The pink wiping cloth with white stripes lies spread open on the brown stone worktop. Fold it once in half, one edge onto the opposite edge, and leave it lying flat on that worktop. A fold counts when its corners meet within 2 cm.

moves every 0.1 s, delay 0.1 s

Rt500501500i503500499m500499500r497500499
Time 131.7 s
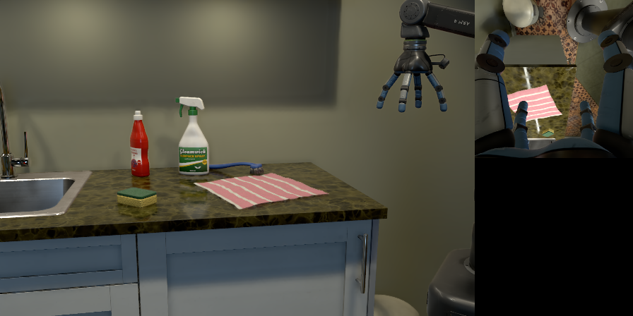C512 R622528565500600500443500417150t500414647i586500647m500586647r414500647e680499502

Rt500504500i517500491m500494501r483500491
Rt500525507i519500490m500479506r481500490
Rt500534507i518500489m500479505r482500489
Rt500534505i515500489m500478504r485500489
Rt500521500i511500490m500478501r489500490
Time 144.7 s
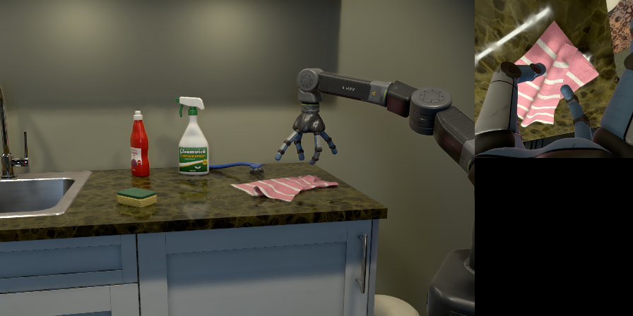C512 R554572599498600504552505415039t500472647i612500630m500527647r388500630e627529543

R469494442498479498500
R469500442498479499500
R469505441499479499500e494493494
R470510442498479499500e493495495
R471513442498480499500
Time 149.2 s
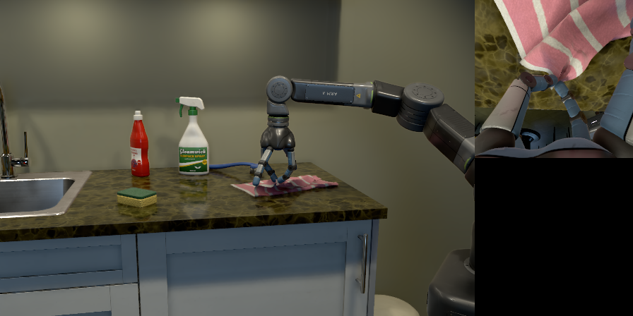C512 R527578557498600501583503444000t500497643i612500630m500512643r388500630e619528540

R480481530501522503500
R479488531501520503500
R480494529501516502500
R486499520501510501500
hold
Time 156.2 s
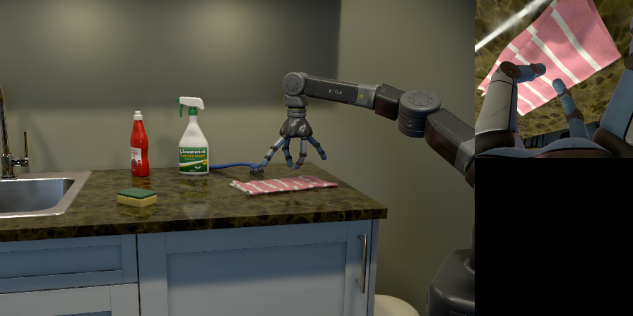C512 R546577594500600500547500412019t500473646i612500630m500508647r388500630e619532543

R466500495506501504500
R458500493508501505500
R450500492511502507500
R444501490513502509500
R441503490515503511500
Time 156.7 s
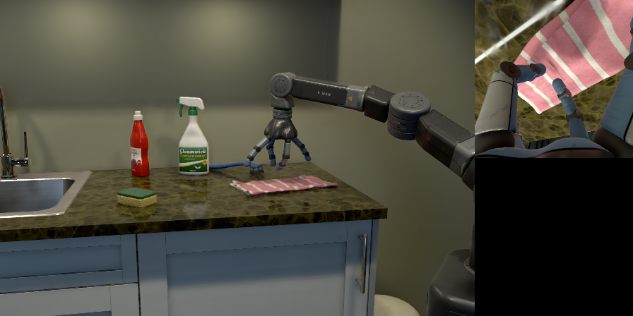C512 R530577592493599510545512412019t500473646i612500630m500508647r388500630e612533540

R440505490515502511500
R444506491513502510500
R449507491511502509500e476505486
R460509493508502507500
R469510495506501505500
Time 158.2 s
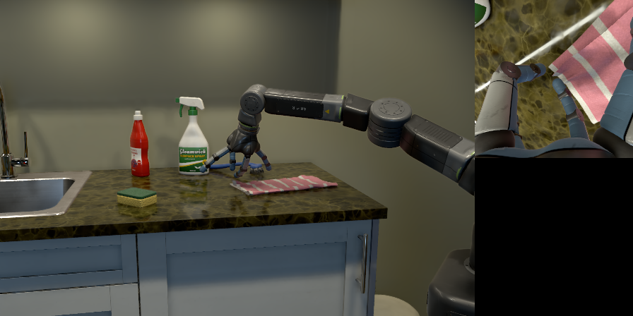C512 R499582588477592533537540416019t500473646i612500630m500508647r388500630e597537532

R502516499
R501513499
R500511499
hold
R500503500
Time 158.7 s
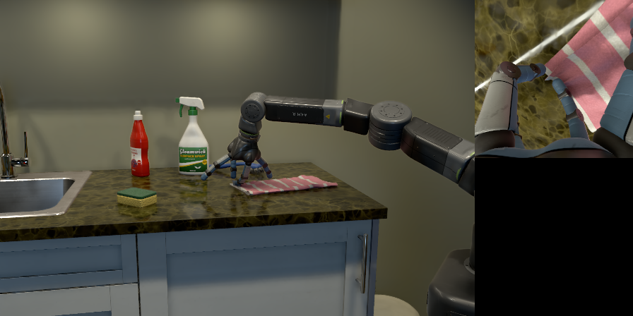C512 R500588587478593531537537415019t500473646i612500630m500508647r388500630e598539534

hold
hold
hold
Rt500514501m500498498
Rt500521496
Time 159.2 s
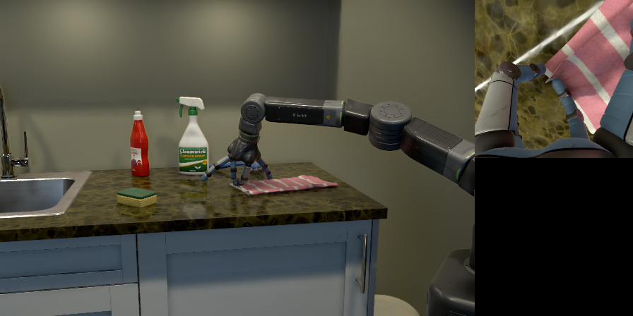C512 R500589587478593531537537415019t500473647i612500630m500508647r388500630e598539534

Rt500523493m500499499
Rt500524488
hold
hold
hold
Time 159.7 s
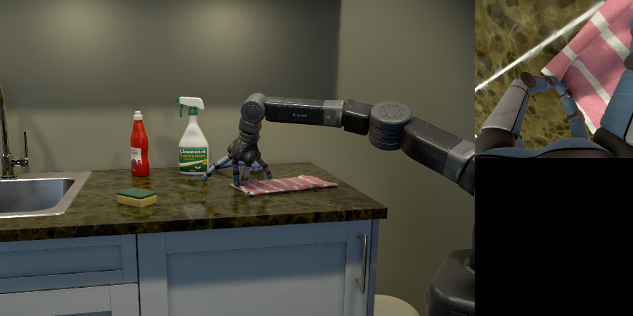C512 R500588587478592531537537415000t500499641i612500630m500512648r388500630e598539534

hold
hold
hold
hold
hold
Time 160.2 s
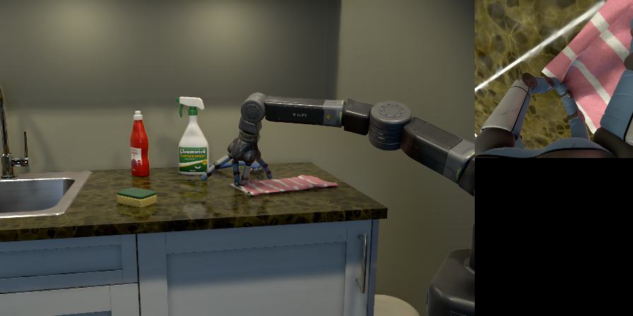C512 R500588587478592531537537415000t500501640i612500630m500513648r388500630e598539534

hold
hold
hold
hold
hold
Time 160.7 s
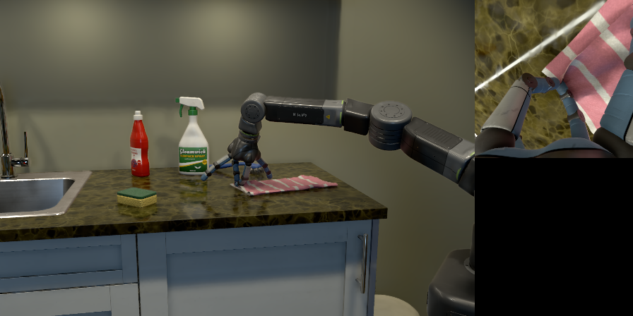C512 R500588587478592531537537415000t500501640i612500630m500513648r388500630e598539534

R501496500
R501491501501500500500
R500485503503500501500
R499483506504500502500
R498484509504500502500
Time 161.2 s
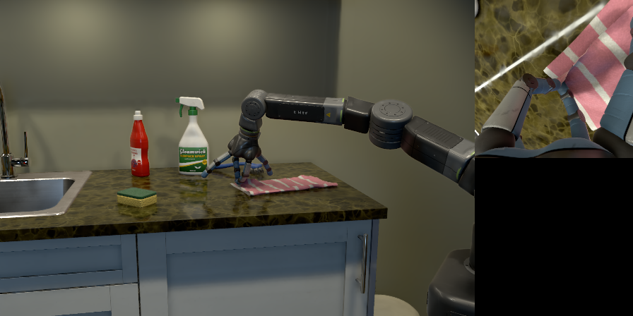C512 R500585588478592533537539416000t500503638i612500630m500514649r388500630e598538534

R498487510504500502500
R498492507
R499496504
hold
hold
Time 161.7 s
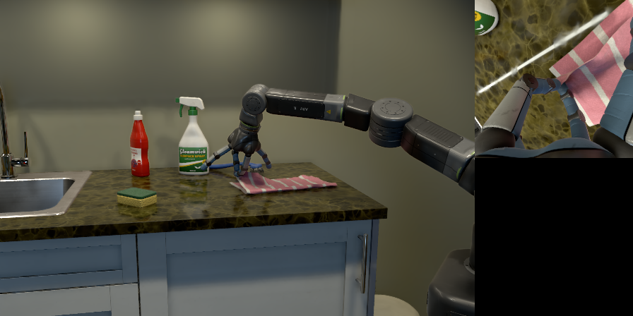C512 R499581591476590537536543417000t500504638i612500630m500514649r388500630e598537533

hold
R504492497
R508483495499501499500
R512473492498502499500e508483497
R514470492497503499500e508482495
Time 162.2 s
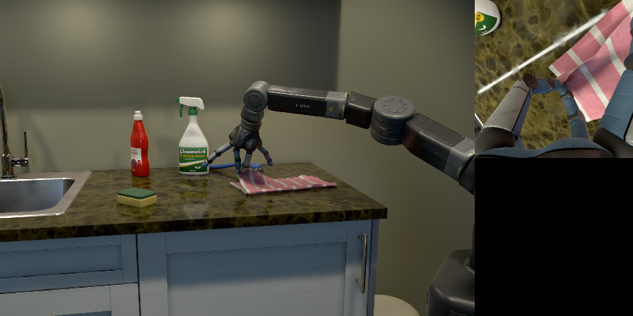C512 R501577590476590536536543417000t500504638i612500630m500514649r388500630e599536533

R517468491497503499500
R517469491497503499500
R515471492
R512475495498501499500
R507484498499501499500
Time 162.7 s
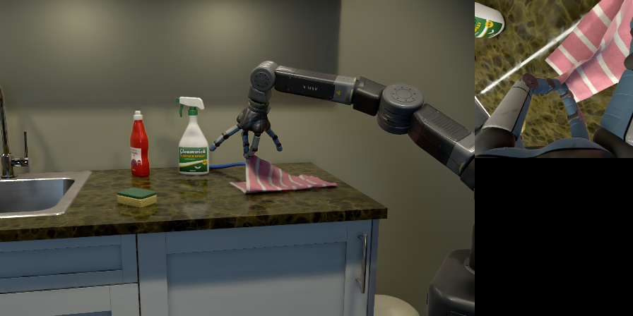C512 R507564586479592534533539414000t500504638i612500630m500514649r388500630e603528532

R503492499
hold
hold
hold
hold
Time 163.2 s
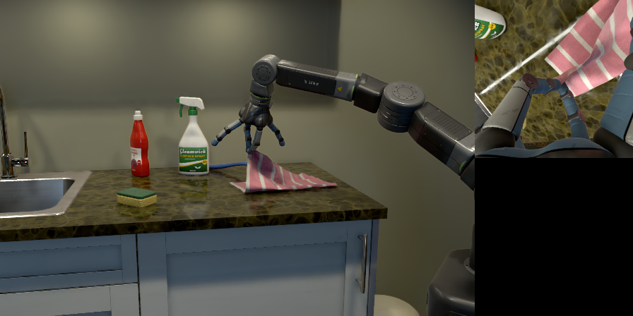C512 R509561586480592533533539414000t500504638i612500630m500514649r388500630e603527531

R498503503496499505500
R496507507492497510500
R492511512492497511500
R488515513496498508500
R485520513501499505500
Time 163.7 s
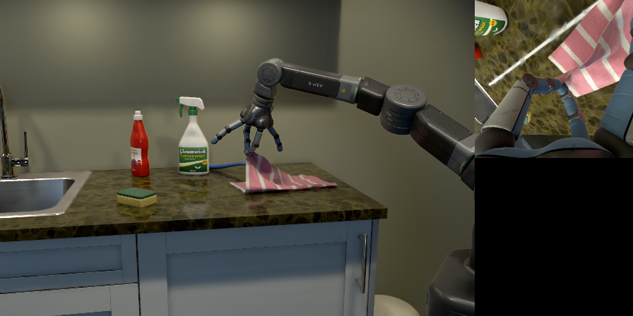C512 R507564588470592526531535412000t500504638i612500630m500514649r388500630e606529534

R484524513504500504500
R485527512505500503500
R486529511505501503500
R488529510506501501500
R490529508507502499500e494507499
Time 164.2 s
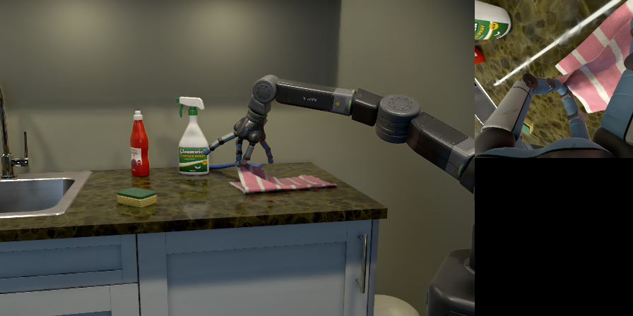C512 R500576594466588532529542414000t500504638i612500630m500514649r388500630e603536536

R491526506510503495500
R493522503512503492500
R494518502510503492500
R497515501
R498510501
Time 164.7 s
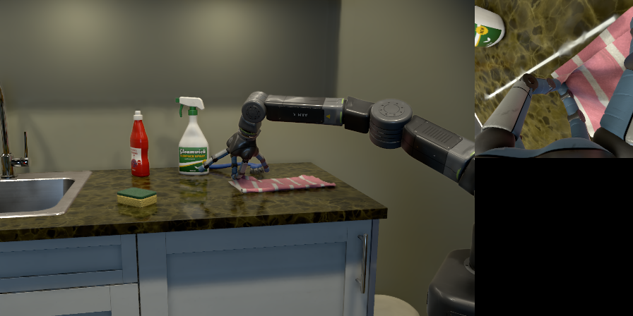C512 R497584596474586544530550419000t500504638i612500630m500514649r388500630e598538534

hold
hold
hold
Rt500488508
Rt500481505
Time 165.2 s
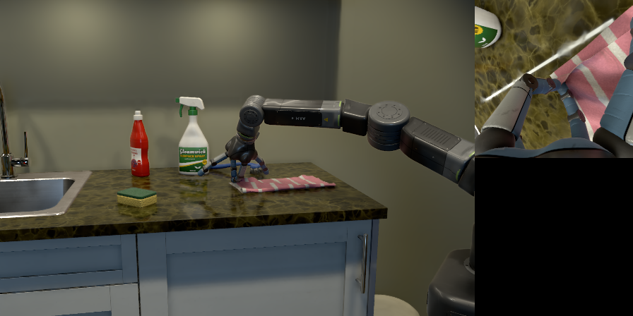C512 R497586596475586545530551419000t500503638i612500630m500514649r388500630e597539533

Rt500482505
Rt500482503
Rt500485503
hold
hold
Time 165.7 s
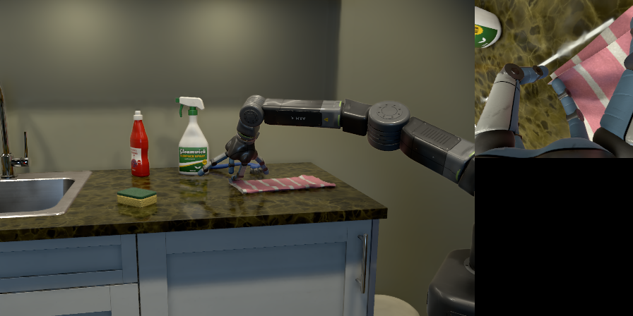C512 R497586596475586545530551419015t500475646i612500630m500507646r388500630e597539533

hold
hold
R498497501503500501500
R495495501505500502500
R494496503505500502500
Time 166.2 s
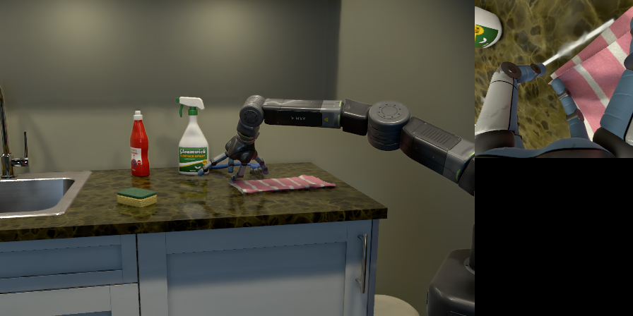C512 R497586596475585546530552420018t500473647i612500630m500507646r388500630e597539533

R495500504
R497505505
R498509505
R499511503
R499510502
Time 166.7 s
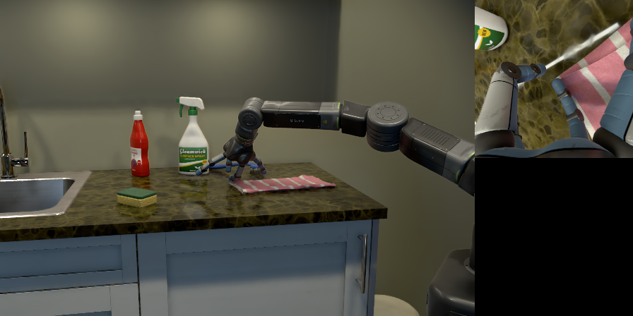C512 R495587598473583549529555422018t500473647i612500630m500507646r388500630e596540533

hold
hold
hold
R500496500
R500491500
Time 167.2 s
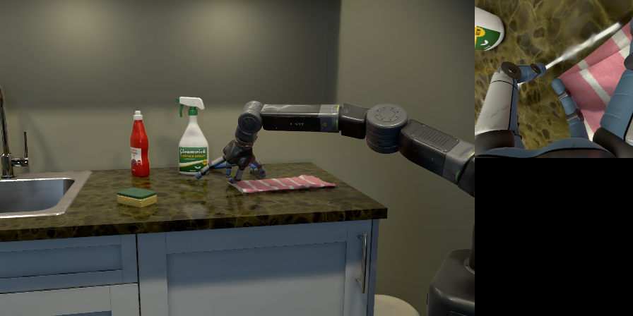C512 R495589599473583549529555422018t500473647i612500630m500506645r388500630e596541533

R500482499
R501477497
R501480497
hold
hold
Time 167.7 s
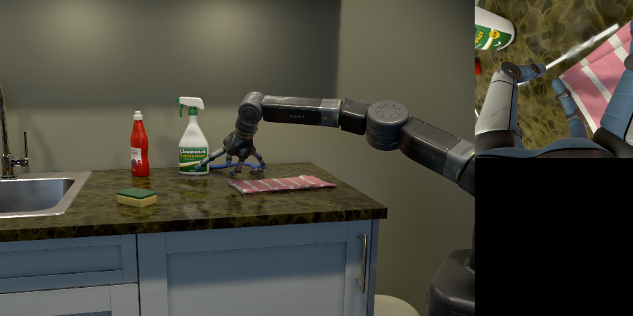C512 R495582598473583549529555422018t500473647i612500630m500506645r388500630e596539532

hold
hold
R501496498497499502500t500478500i442500517m500532503r558500517
R503492496494498504500t500473500i446500517m500548501r554500517
R504489495491497506500t500473499i460500509m500548500r540500509
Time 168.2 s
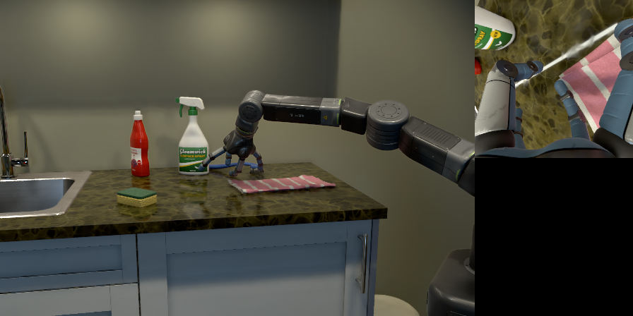C512 R495581598472584547529554421045t500460647i584500644m500521648r416500644e596539532

R505488493490497505500t500480499i494500500m500535498r506500500
R510482487495500499500t500482500i509500500m500525499r491500500e508486498
R517475480500502492500t500482500i515500500m500521499r485500500
R526469470500502488500t500485500i517500500m500519499r483500500
R534467465494502488500t500487500i515500499m500516499r485500499
